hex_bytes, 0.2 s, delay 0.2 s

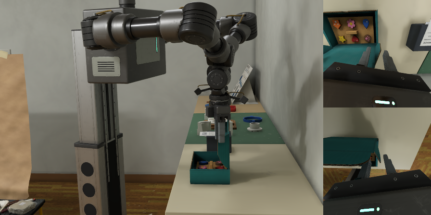R 189 362 1381, 0 100 0, 13 0 -99, 36. L 219 362 1599, 0 100 0, 38 0 92, 36. Base. Camera 534, -1 18 98, 100 4 0

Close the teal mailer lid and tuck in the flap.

8088527BE80380AB02AC58038707D195B8784ACAC5800800800
